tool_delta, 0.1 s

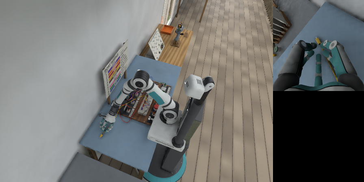R -223 1346 715, -40 70 -60, 39 72 58, 27, tips 0 -22 147, 21 -7 147, 13 18 147, -12 17 147, -21 -7 147. Base. Camera 2196, 3 76 65, 100 -4 0

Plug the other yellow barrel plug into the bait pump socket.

R501497505500499499503t500498500i502500500m500500500r498502500l500500500 B500500500
